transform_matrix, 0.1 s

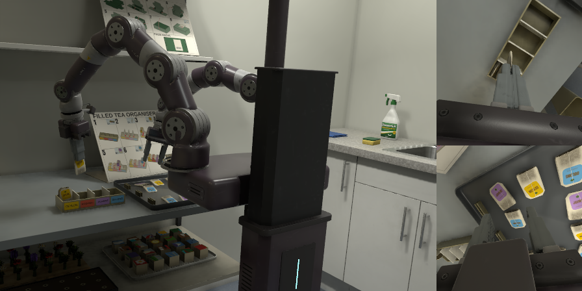R 566 27 107, 4 24 -97, -26 -93 -24, 50. L 457 350 169, 13 -19 -97, -93 -36 -5, 1. Base. Camera -887 774 475, 79 -58 -18, -58 -81 5
right matrix: 0.963 -0.265 0.042 0.566 -0.267 -0.933 0.240 0.027 -0.024 -0.242 -0.970 0.107; gripper: 0.050
left matrix: 0.337 -0.933 0.128 0.457 -0.916 -0.356 -0.187 0.350 0.220 -0.054 -0.974 0.169; gripper: 0.001
base: 0.000 0.000 0.000

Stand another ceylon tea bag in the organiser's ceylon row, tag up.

right matrix: 0.992 -0.048 0.118 0.578 -0.056 -0.997 0.060 0.005 0.115 -0.066 -0.991 0.080
left matrix: 0.067 -0.995 0.071 0.447 -0.997 -0.070 -0.042 0.377 0.046 -0.068 -0.997 0.148; gripper: 0.000
